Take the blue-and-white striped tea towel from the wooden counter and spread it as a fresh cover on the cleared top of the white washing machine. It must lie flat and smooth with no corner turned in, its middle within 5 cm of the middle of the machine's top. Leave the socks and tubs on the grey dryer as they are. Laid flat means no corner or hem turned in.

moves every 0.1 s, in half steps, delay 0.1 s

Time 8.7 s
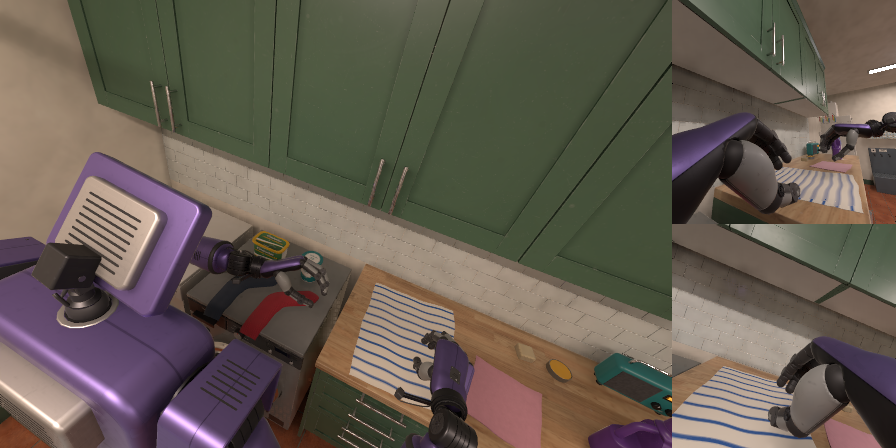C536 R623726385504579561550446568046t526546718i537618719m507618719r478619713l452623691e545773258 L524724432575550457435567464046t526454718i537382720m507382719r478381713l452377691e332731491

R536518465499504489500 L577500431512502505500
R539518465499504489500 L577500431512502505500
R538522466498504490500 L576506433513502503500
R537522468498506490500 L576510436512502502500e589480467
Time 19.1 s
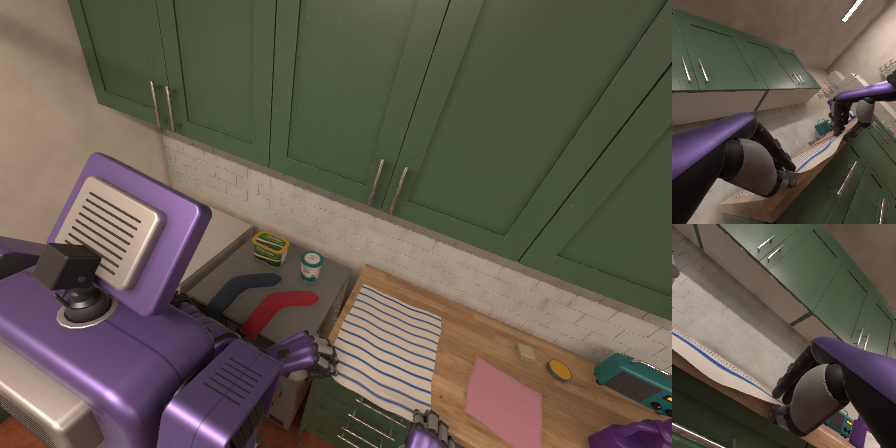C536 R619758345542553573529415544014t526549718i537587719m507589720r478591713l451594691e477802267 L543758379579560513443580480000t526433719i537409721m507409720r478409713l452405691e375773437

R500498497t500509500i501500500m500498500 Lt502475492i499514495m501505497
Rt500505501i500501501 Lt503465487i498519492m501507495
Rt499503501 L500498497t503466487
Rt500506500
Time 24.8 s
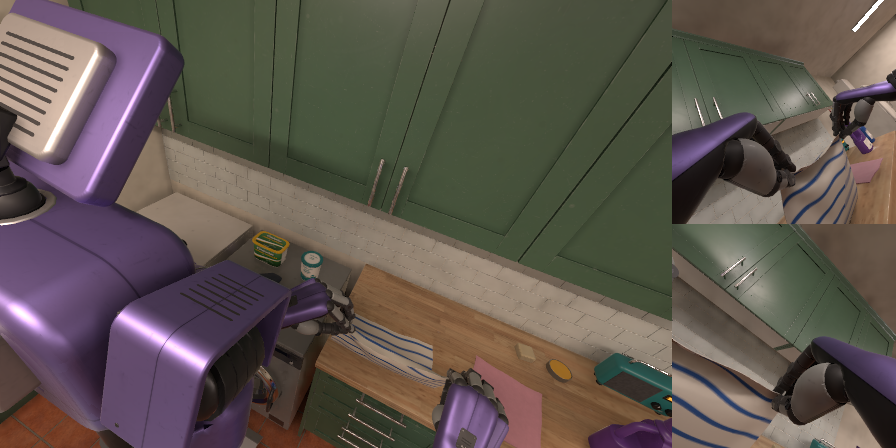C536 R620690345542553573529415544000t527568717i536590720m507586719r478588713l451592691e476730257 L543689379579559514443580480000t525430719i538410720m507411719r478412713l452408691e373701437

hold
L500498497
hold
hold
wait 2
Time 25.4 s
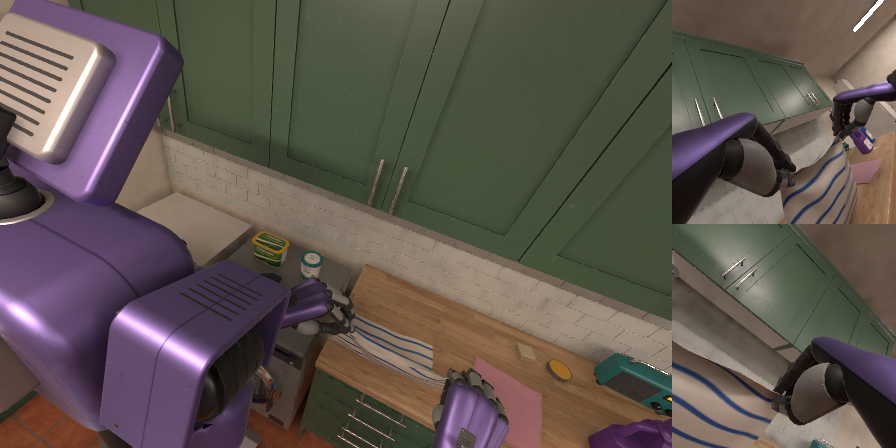C536 R619689345542553574529415544000t527568717i536590720m507586719r478588713l451592691e476730257 L543689379579559513443580480000t525430719i538410720m507411719r478412713l452408691e374701437

R497474516496496505500 L496474515499500502500
R495448535491494508500 L492450532497500500500
R490434544488494508500 L490440541497500500500t503480493i498511496m501503499e492464550
R484434544489492507500 L487442544t503481494e491462552
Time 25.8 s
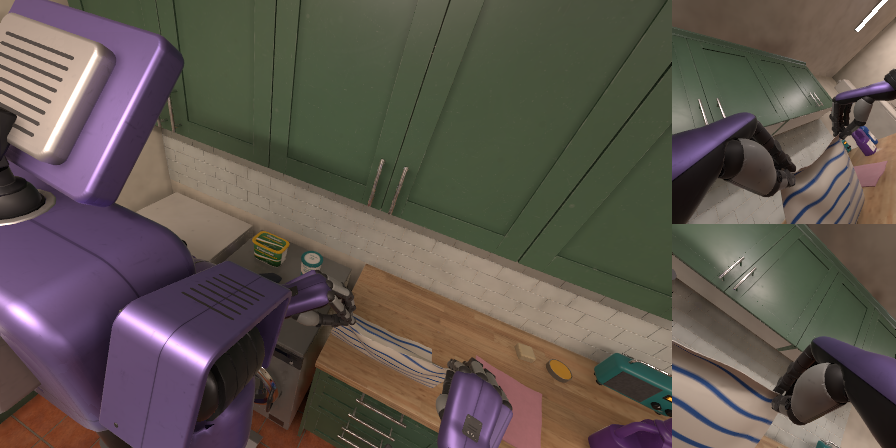C536 R619683351537558573531418549000t527568717i536590720m507585718r478588713l452592691e482728253 L543682384579560513443580479000t525431719i537410720m507411719r478412713l452408691e373699439

R484436544492492506500 L484438544498500499500t503483495i499510497m500502499e488452562
R485436547493492505500 L482440547t503480493i499511496m500503498e488430581
R478436555493490505500 L480440553498500499500t503481494i499510496m500503499e481432580
R473436558493488505500 L475440559498500499500t503478493i498512496m501503499e467448569
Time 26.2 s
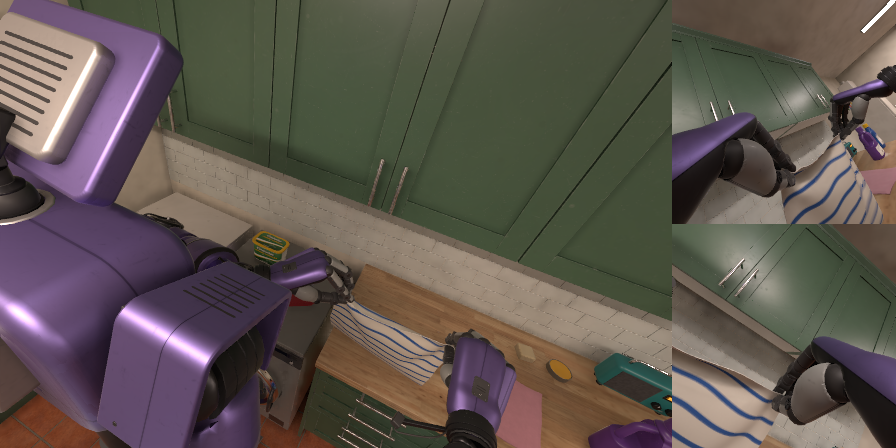C536 R615670362528566570533425557000t527568717i536590720m507585718r478588713l452592691e500721244 L539669395580559512444580478000t525431718i537411720m507411718r478412713l452408691e372688452

R468436561496488505500 L468442561498502499500t504475491i498513495m501504498e451458566
R462440565497486503500 L461444566500504497500t504472490i498515494e441460565
R456448572499486502500 L455452574499502494500t504471489i498518493m500506497e428470562
R449456577503484500500t502527490 L448460579501498493500t505469488i498520492m500508496e420482553
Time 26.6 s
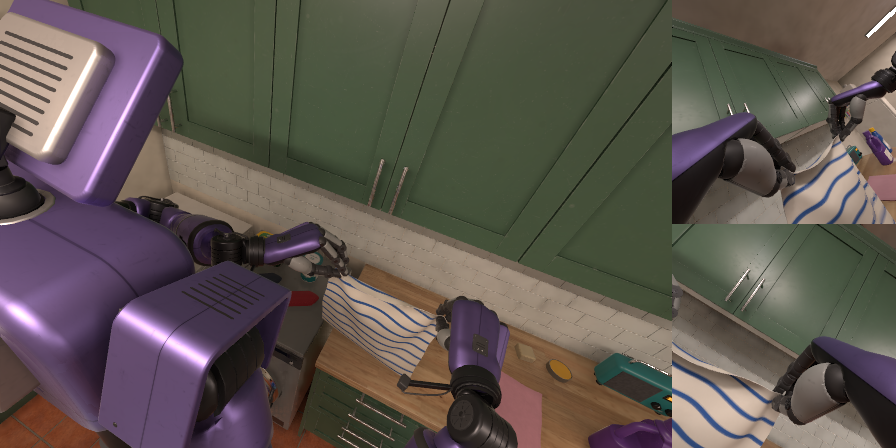C536 R607657377518570569530430564000t527568717i536590720m507586718r478588713l451592691e520713243 L532657410581558509444580478000t525429718i537409721m507409719r478412713l452408691e364678466

R445462576510482498500 L442466577503496490500e413496543
R440466573514480496500 L439470574505494488500e407524522
R436470572517478496500 L433478575506494487500e400540508
R433476572519478495500 L431482575507494485500e396538507
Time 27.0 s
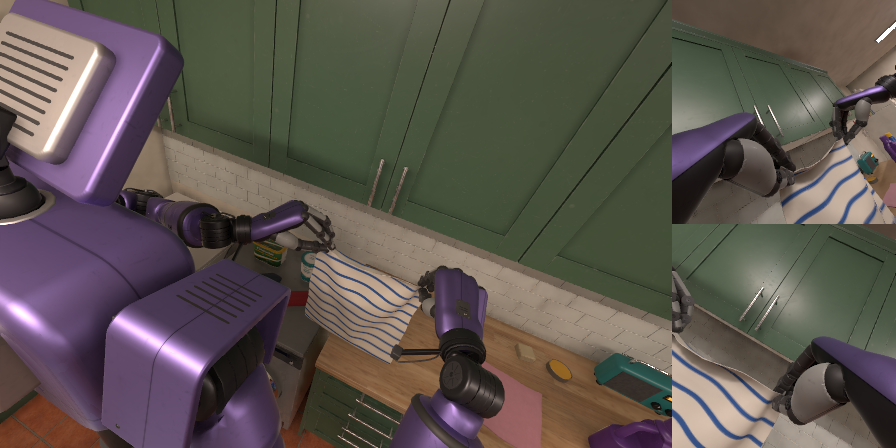C536 R595649395508567574520427565000t527568717i536590720m507586718r478588713l452592691e532710249 L519649428585552512451585479000t525428718i538409721m507410719r478412713l452408691e347677475

R430482572520478498500 L428486575507494485500e394534503
R427484570520478498500 L423488571507494485500e390532498
R422486563517478498500 L418492565507494485500e387532493
R416490558516480500500 L415496559506494487500e388530485
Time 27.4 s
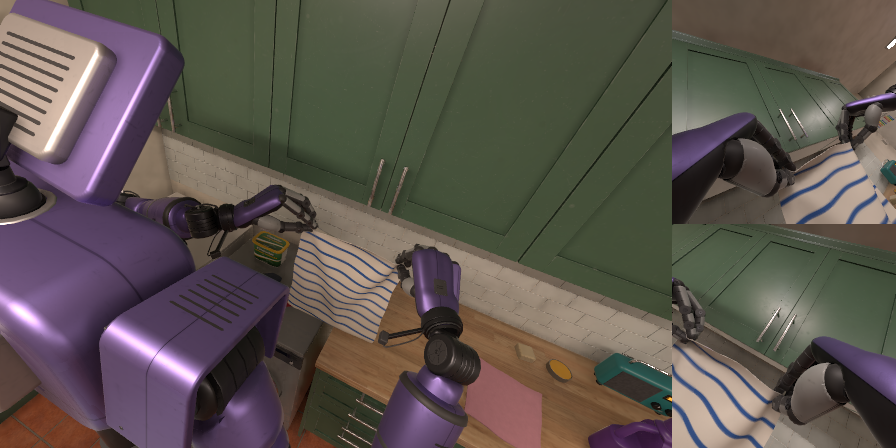C536 R579645412496558581507419558000t527568717i536590720m507585718r478588713l452592691e534713259 L503645445589542517461590483000t525428718i538409721m507410719r478412713l452408691e324683476

R411492554514484501500 L410498558505496491500
R408496552513486500500 L407500556504496493500
R407498550510486500500 L406502552504496493500e388524470
R407496550510486500500 L407504550504496493500e393520466
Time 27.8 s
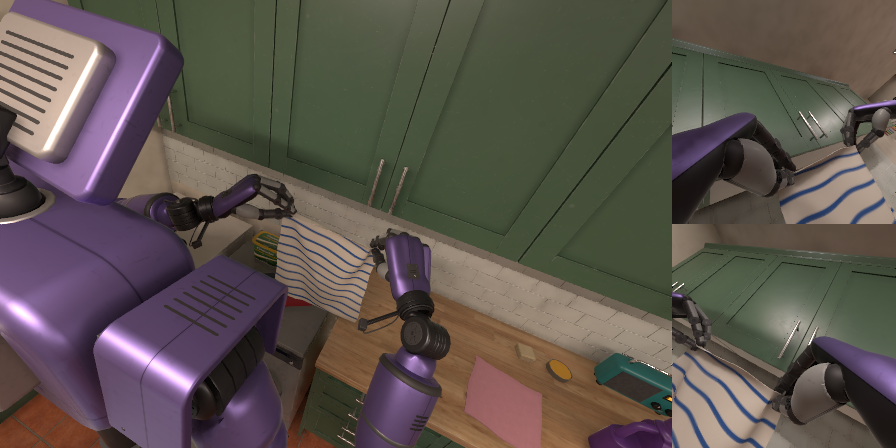C536 R559644425486552584500415552000t527568717i536589720m507585718r478588713l452592691e532717267 L483644458592535520468594485000t525428718i538409721m507410719r478412713l452408691e298688473

R407496547512488502500 L407502550504496493500e397518459
R407496547512488502500e482524566 L407504550504496493500e400518451
R403496545509488502500e485522568 L404504548502496494500e406520444
R405498543507490501500e485522568 L404504548502494494500e416528436
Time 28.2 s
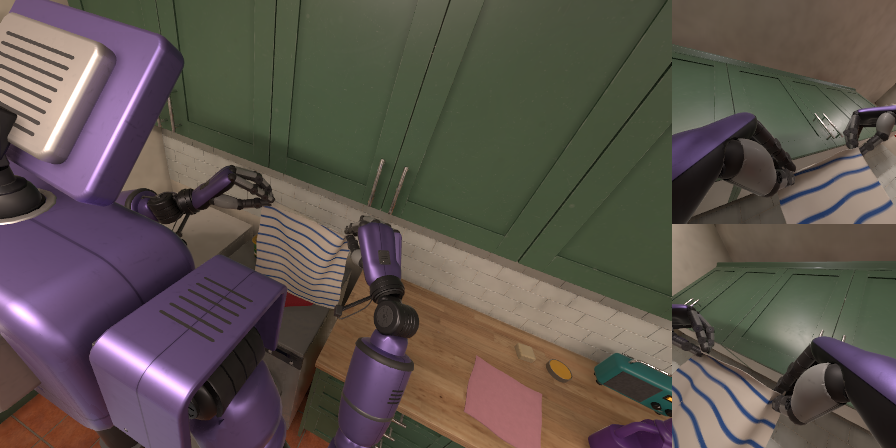C536 R538644437478547586496412547000t526568717i537589720m507585718r478588713l452592691e529722276 L462643470593529523473596488000t525428718i538409721m507410719r478412713l452408691e272690465

R410498540507490501500e482520566 L412504544502494494500e431532430
R415498537507492501500 L419504539502496494500e447540426
R421496533509492502500 L421504539502494494500e461548419
R422498532507492504500 L421506539501492496500e473556413
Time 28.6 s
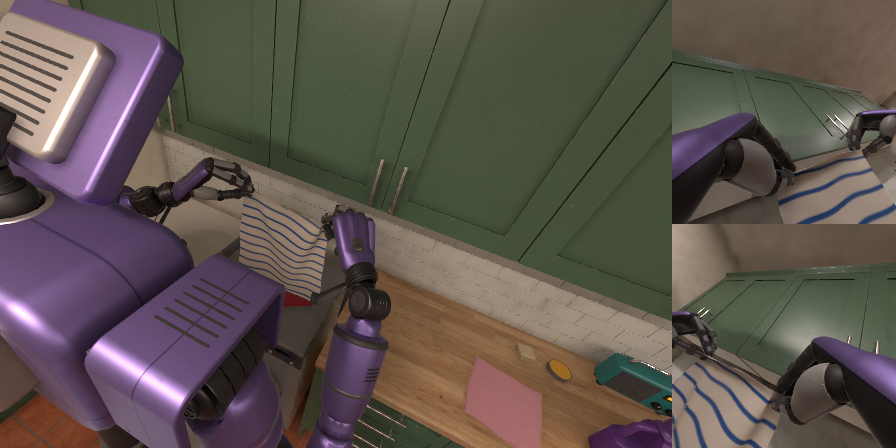C536 R519644447473544586493410543000t526568717i537589720m507585718r478588713l452592691e524726286 L442643480594525524477597489000t525428718i538409720m507410719r478412713l452408691e252693451

R419498532507492501500 L421504536502492494500e488564407
R418498534507494501500 L420506535501492493500
R418500534509494502500 L420508538499492494500
R412500534509494502500e452520562 L413508540501490496500
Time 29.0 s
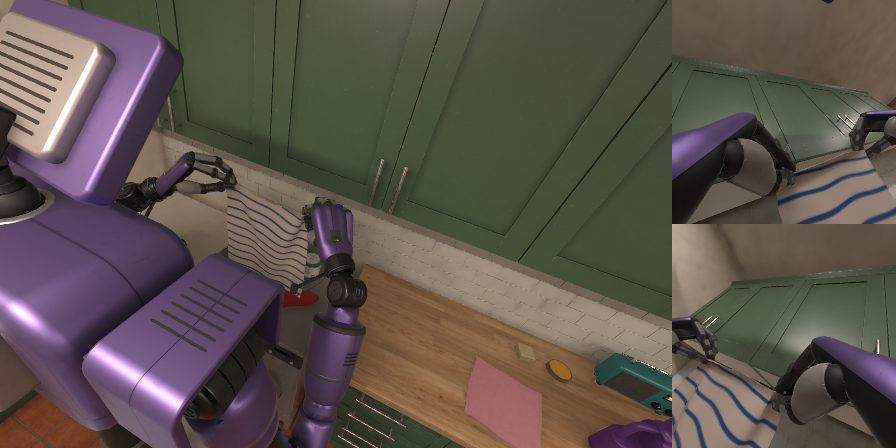C536 R501643456468539586492408539000t526568717i537589720m507585718r478588713l452592691e516730295 L425643488594522527480597490000t525428718i538409720m507410719r478412713l452408691e243703431

R405500536509494502500e441520565 L406508542502490494500
R399500538509494502500e453514560 L402510544501490493500
R397500540507496501500e483504549 L401510545501490493500
R399500541507496501500e490500546 L403508545501490496500
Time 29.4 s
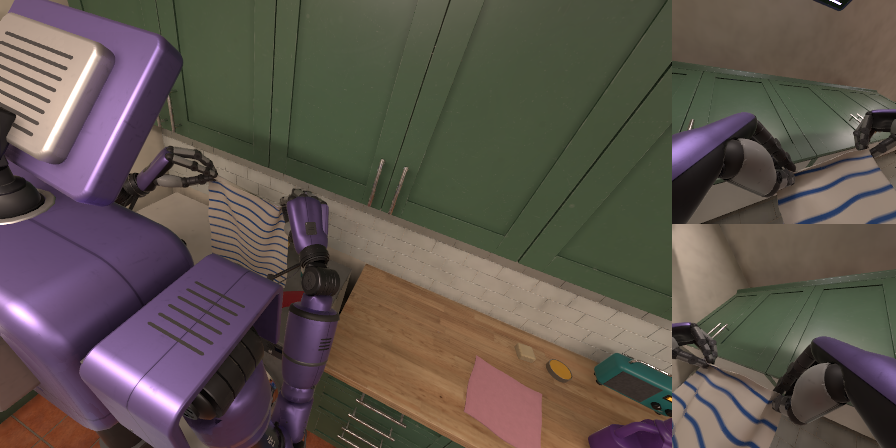C536 R480644465465534587492406534000t526568717i537589720m507585718r478588713l452592691e504735305 L404643497593518532484598492000t525428718i538409720m507410719r478412713l452408691e243714409

R400500540509494502500e499496546 L403506545501490496500
R399502538510494503500e504496545 L401508545501490496500
R399504538509494502500e484500551 L399510544500488497500
R396502539509494502500 L402508544500488497500
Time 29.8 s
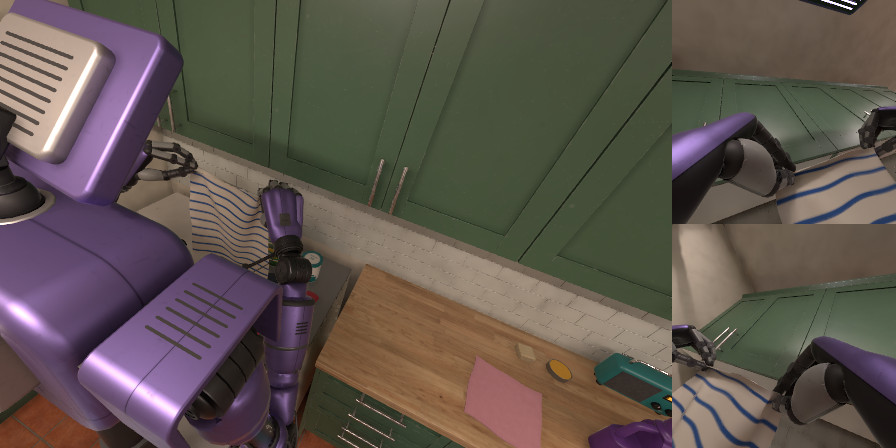C536 R459644475463530588492405529000t526568717i537589720m507585718r478588713l452592691e499736312 L382644507591515538487599493000t525428718i538409721m507410719r478412713l452408691e245719394

R397502540510494503500 L402506544500488497500
R399504541510494503500 L402510546500486497500
R399506541510496503500e471494554 L405512546500484497500e514510496
R399508541510496503500e476492555 L405514546500480497500e518510494
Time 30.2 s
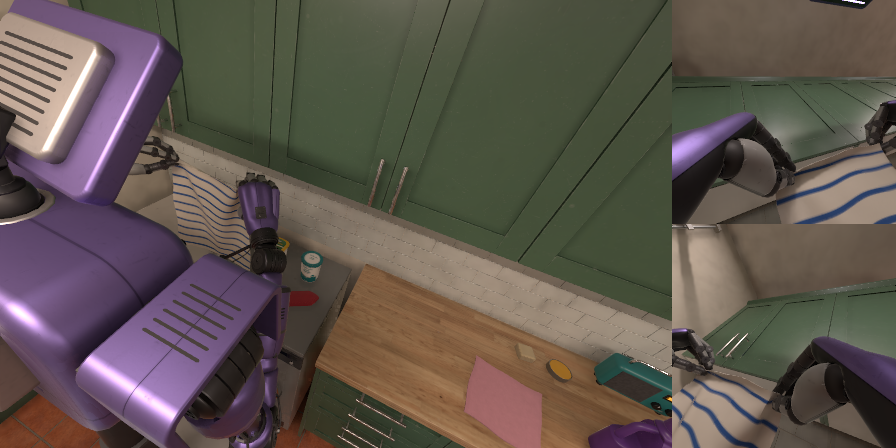C536 R437645486460523589493403522000t526568717i537589720m507585718r478588713l452592691e486737320 L360644518588513546489599493000t525428718i538409721m507410719r478412713l452408691e245720387

R399510544510496503500e493488559 L403514545500478497500e515510494
R401512545509496505500e509486567 L405516546500476500500e517510498
R402514546507496504500e523482573 L408516549500474500500e519512502
R404512548509496502500e534476582 L408518549501474498500
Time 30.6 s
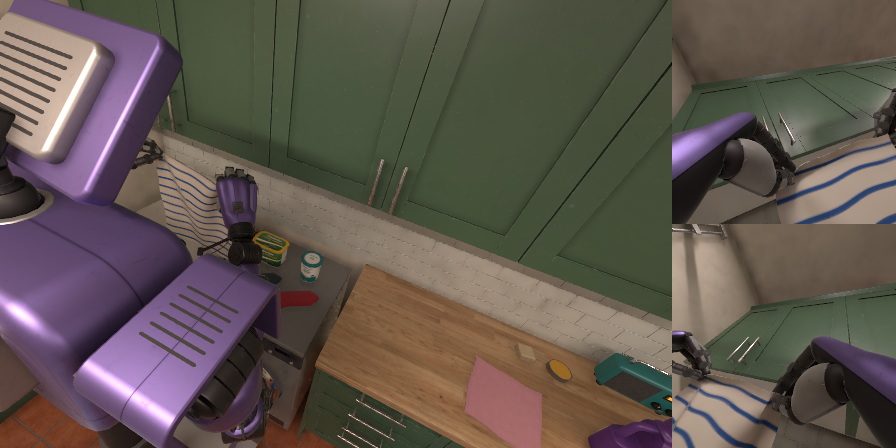C536 R415647497458515589496401515000t526568717i537589720m507585718r478588713l452592691e477736329 L339646529580512560491599493000t525428718i538409721m507410719r478412713l452408691e247722381

R405512549509496502500e539470591 L409518547501472498500
R407514553507496501500e528468595 L413518553498472499500
R406514557507496501500e519462603 L419516558497472500500
R408516574e514452615 L424516567499468502500
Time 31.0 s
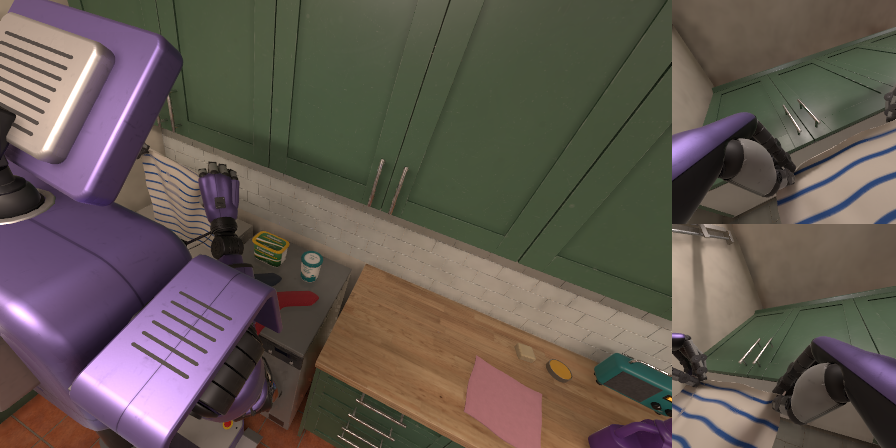C536 R396650508457508590498400508000t526568717i537590720m507585718r478588713l451592691e478732342 L319650541567511573493599492000t525428718i538409721m507410719r478412713l452408691e251724378

R421516580501502498500e521444619 L431518575500464500500
R440512580e535434622 L446516578500466500500
R455510582e540422624 L462510578499468502500
R470506584497500495500e550412624 L474506582499472502500
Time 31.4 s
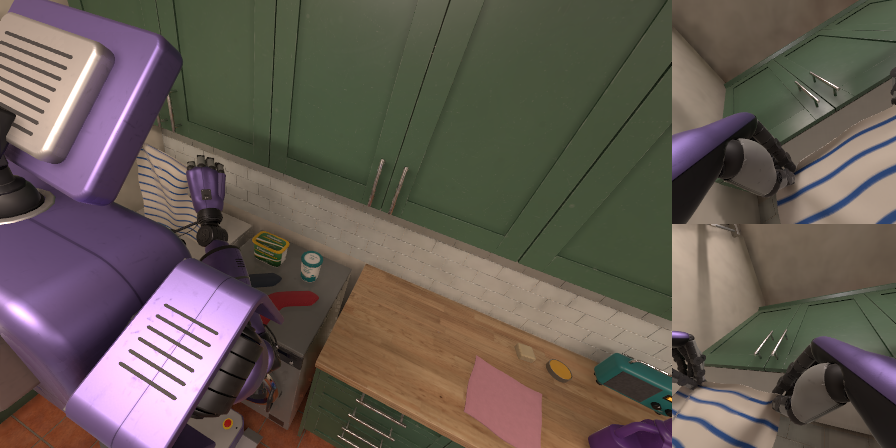C536 R380653527458505591499400506000t526568717i537590720m507585718r478588713l451592691e479722364 L305653559549512587495599490000t525428717i538409721m507410719r478412713l452408691e256726383

R484502585e553404618 L487506585499478502500
R498498584494500495500e549398610 L497504583497484500500
R511496581494498495500e539402597 L508498579497486500500
R516494578492498494500e523412579 L512498577499488502500
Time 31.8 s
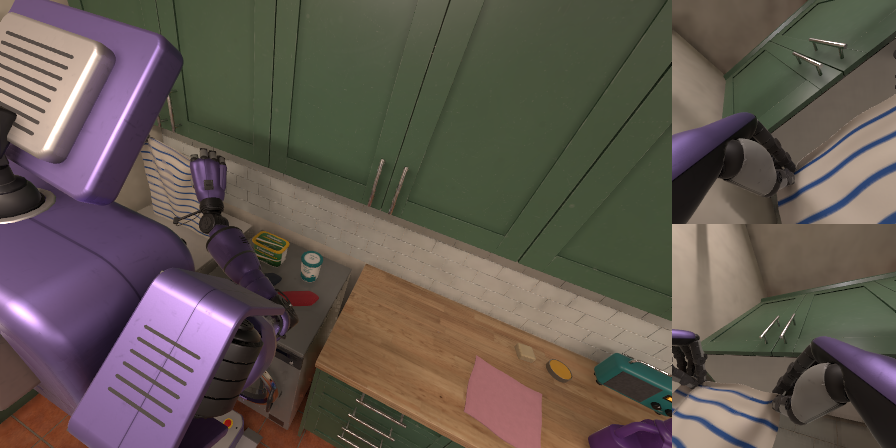C536 R376655547459507591499400507000t526568717i537590720m507585718r478588713l451592691e487704387 L302654579537513592496599487000t525427717i538408721m507410719r478412713l452408691e260726396

R516494578492498494500e522402577 L513500578499490502500
R519492581494498495500e522386583 L518500579500490500500
R528496583494500495500e516378581 L524500582499492502500
R536496582491502495500e507374573 L531498582499494502500
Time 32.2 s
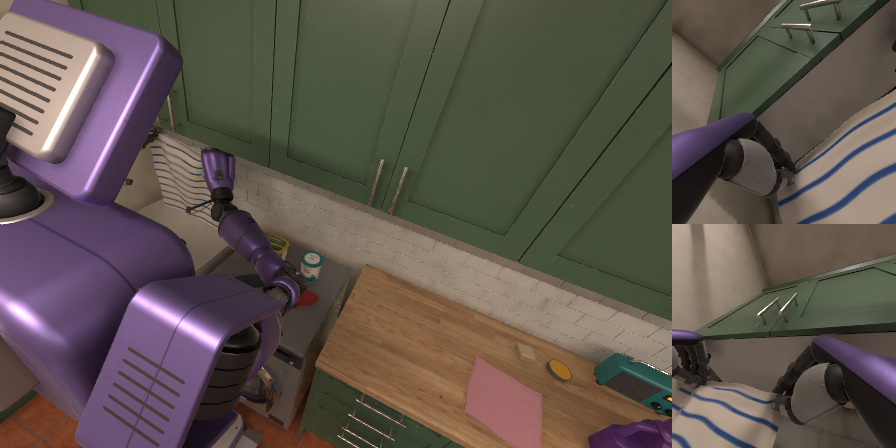C536 R380655565457510590497401510000t526568717i537590720m507585718r478588713l451592691e492685403 L306655598532514594496599486000t525427717i538408721m507410719r478412713l452408691e267725412

R539492579491500495500e492386560 L533496576499494502500
R537490572491498492500e476410548 L532498571
R535492565491498492500e464426538 L529498565
R534494559491498495500e451434532 L527496561498494499500
